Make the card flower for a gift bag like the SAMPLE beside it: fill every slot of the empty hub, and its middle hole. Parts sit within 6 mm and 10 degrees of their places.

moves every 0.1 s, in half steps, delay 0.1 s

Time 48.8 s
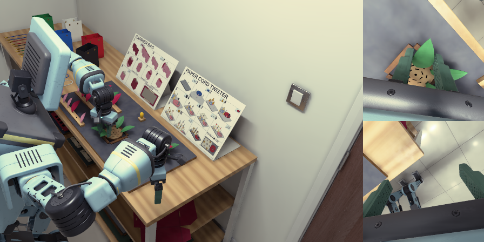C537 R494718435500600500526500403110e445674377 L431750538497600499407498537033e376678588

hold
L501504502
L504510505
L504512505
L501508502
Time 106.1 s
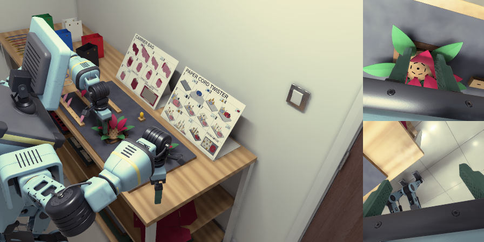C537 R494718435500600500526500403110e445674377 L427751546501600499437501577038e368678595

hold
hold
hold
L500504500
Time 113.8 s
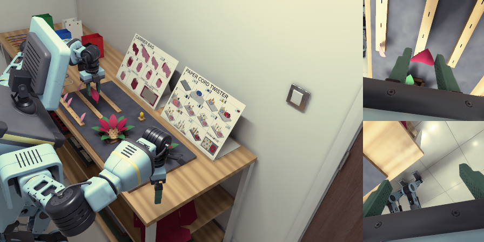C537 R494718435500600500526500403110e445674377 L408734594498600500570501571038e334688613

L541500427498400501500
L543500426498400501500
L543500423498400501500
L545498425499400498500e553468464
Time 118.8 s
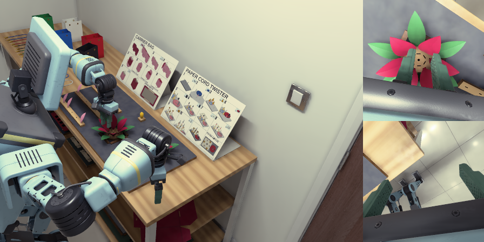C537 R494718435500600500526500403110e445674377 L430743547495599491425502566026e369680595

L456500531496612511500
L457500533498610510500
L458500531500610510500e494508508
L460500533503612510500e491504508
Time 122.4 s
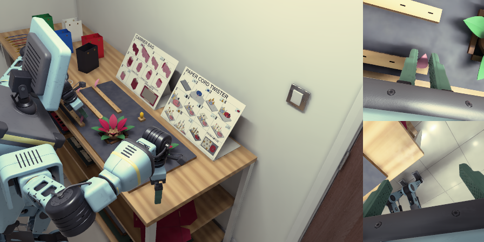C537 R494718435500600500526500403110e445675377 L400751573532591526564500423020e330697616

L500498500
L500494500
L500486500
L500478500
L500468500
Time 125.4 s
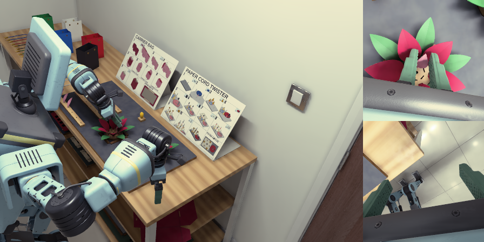C537 R494718435500600500526500403110e445674377 L446748555548588506517498401020e364698605

L503506500
L502506499
L500504500
hold
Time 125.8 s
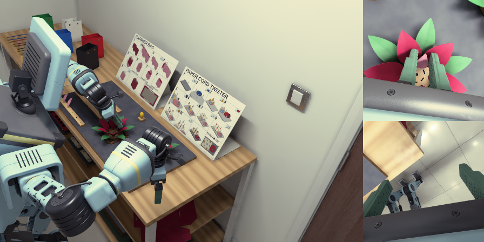C537 R494718435500600500526500403110e445674377 L447750555548588506517498401020e364699605

hold
hold
L500502500
L500504500
hold
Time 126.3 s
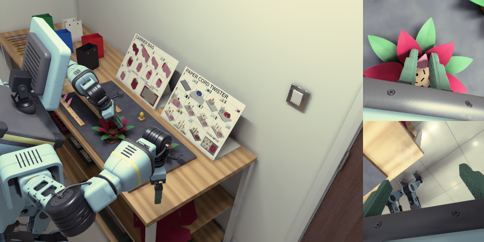C537 R494718435500600500526500403110e445674377 L447750556548588506517498401020e364699605

L500502500500500500507
hold
hold
hold
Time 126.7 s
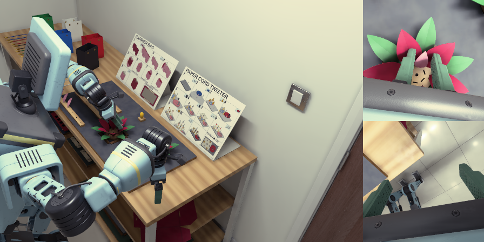C537 R494718435500600500526500403110e445674377 L447750556548588506517498401027e364699605

L497496503
L485482510500498500500
L466466522500494500500
L435462543500486503500e437476528
L405468564500480503500e408480536
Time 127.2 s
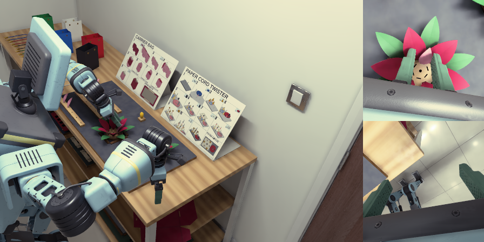C537 R494718435500600500526500403110e445674377 L444747558547588507519498402027e361697607

L386484578500476503500e385494540
L375500584499474506500e370508537
L372502587499474506500e361514526
L371502585499474506500e352518515
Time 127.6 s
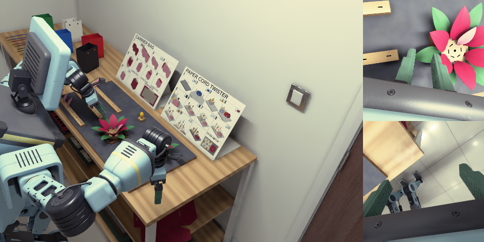C537 R494718435500600500526500403110e445674377 L421743573544589514535498406027e337696615

L371502585499474506500
L373502585499474506500
L381510579498476507500
L392518570498478504500
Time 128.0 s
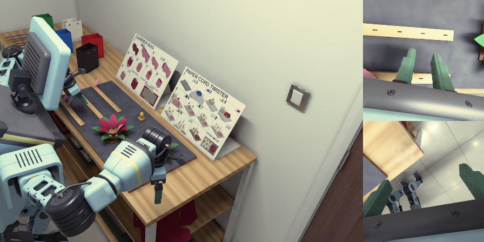C537 R494718435500600500526500403110e445674377 L393743592537590522552499414027e305702616

L419520553500482503500
L450518533500488503500
L479512515
L494506505
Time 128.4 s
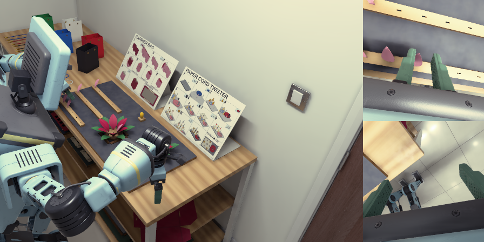C537 R494718435500600500526500403110e445674377 L376746603532591525562500422027e284708609

hold
hold
L502506499
L502514499
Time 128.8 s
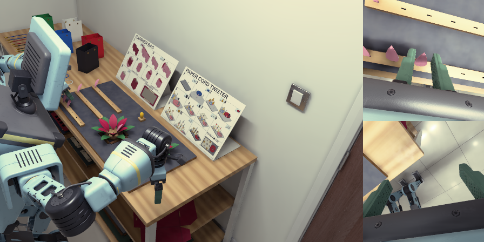C537 R494718435500600500526500403110e445674377 L375747604532591526563500422027e283709608

L500518500
L498516501500500500496
L500512500
L500508500
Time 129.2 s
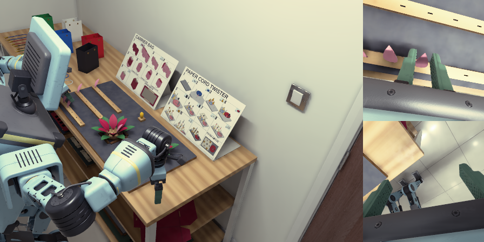C537 R494718435500600500526500403110e445674377 L375750604532591525563500422023e283709608

hold
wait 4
L500500500500500500497
hold
hold
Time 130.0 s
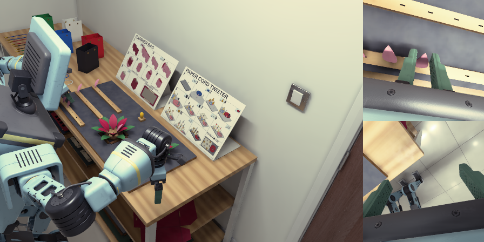C537 R494718435500600500526500403110e445674377 L375751604532591525563500422022e283710608

hold
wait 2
L500494500
L500486500
L502476499
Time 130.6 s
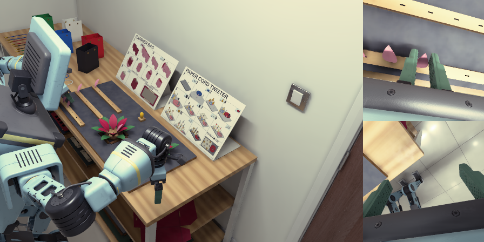C537 R494718435500600500526500403110e445674377 L375751604532591525563500422020e283710608

L502468499
L500472500
L500486500
hold
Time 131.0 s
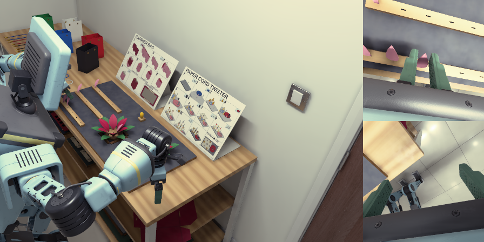C537 R494718435500600500526500403110e445674377 L375745603532591525563500422020e284709609

hold
L515480490500496500500
L535460477502492499500
L567452458502486499500e605450533
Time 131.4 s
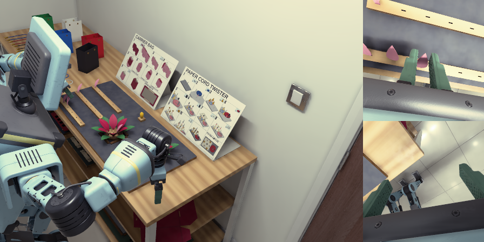C537 R494718435500600500526500403110e445674377 L376743603532591526564500423020e286708610

L595458443502478499500e646428533
L614472430503474497500
L620490425503472497500
L623498423505472496500
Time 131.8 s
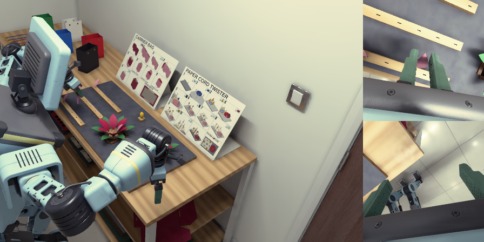C537 R494718435500600500526500403110e445674377 L395735591528590532574500433020e314695616

L626500420505472496500e681458456
L628506419503472495500e670470436
L624512422503472495500e656482422
L606532431503476497500
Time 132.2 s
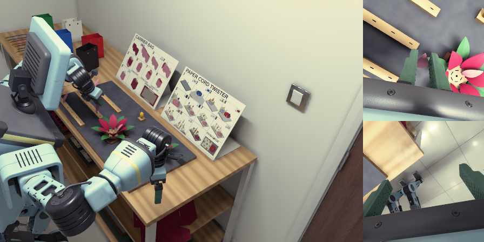C537 R494718435500600500526500403110e445674377 L421735575523589540587500450020e354686607

L584550447503482497500
L552552468502490499500
L524538485
L507520496499500498500
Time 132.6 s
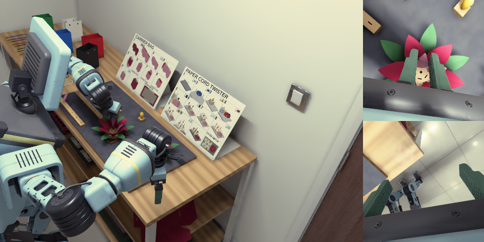C537 R495718435500600500526500403110e445674377 L439744563517588545593501463020e376689594

hold
hold
hold
L502504499
